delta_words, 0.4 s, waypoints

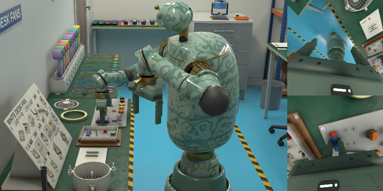R -190 792 1865, 0 100 0, -1 0 100, 17. L 17 566 1383, 0 100 1, -64 -1 77, 110. Base. Camera 807, 0 33 94, 100 -1 0

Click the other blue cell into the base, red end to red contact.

R right 1 up 38 near 9 cw 5 close 17 L right 0 B500500500
